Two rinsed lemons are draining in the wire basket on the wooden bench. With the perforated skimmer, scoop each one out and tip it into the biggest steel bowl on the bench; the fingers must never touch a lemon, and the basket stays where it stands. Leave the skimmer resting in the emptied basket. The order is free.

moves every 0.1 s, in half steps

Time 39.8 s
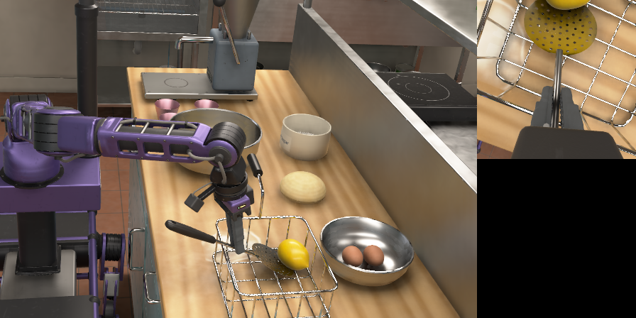C528 R525700525520597511547500412008e430655547

R525514520504500491500
R522512518503500492500
R520510517505500493500
R510502507506500492500
R500494500505500489500
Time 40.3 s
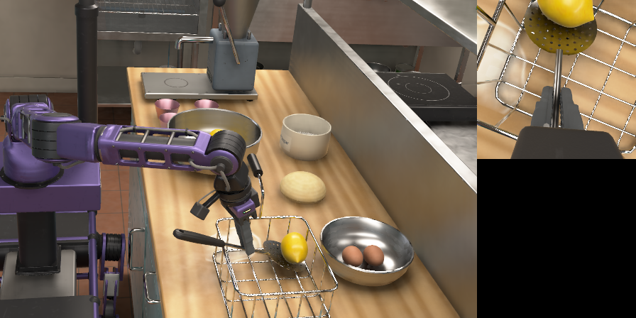C528 R530703529528595515548500412008e429657545

R493486495508500481500
R489484495512500476500
R486482492514502473500e439528469
R486480492515500471500
R489482492516500470500
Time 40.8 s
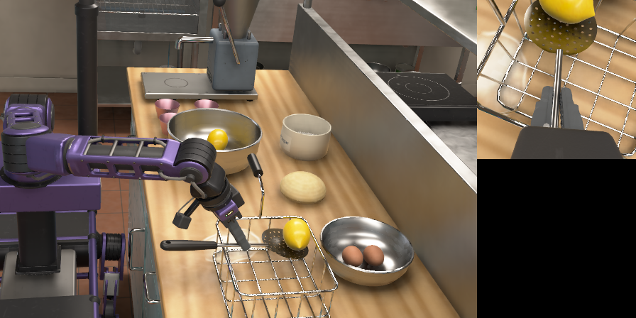C528 R527699528547585525547499412008e415662539

R492478494515500471500
R497468498511500481500
R498458499506500492500
R500460503
R500470500
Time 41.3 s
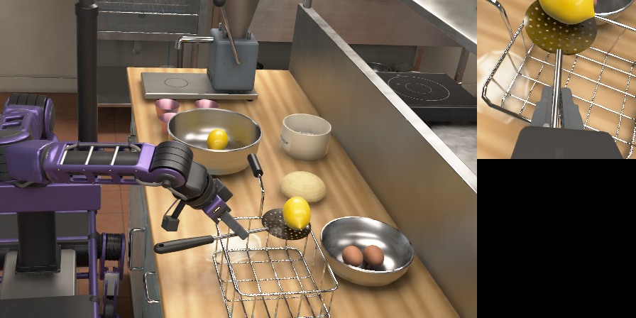C528 R526691527558575531547500412008e409664537

R500484500
R500494500501500498500
hold
R500500500
R500498500
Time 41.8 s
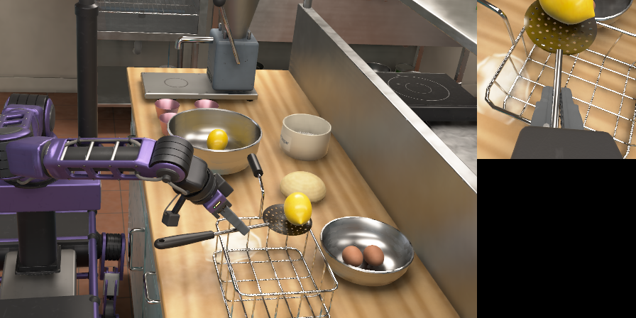C528 R526689527558575531547500412008e409663537

R500486500
R500470503
R501454506498498499500e513482506
R503442510498496499500e518478510
R503432524501496498500e519470511
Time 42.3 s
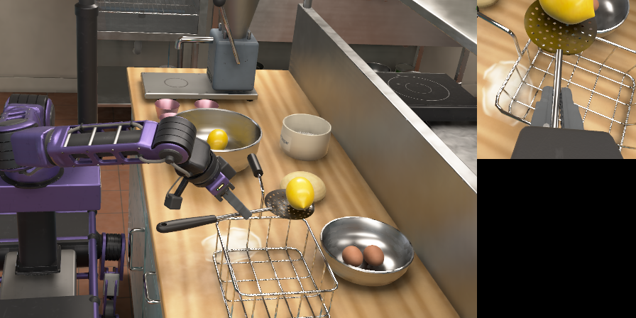C528 R526678529557575532549500413008e411660539

R503426541501494498500e514464515
R498434565501494498500e502462511
R495446587500494500500e486468510
R490464605501494498500e472472505
R486486615501492498500e467480501
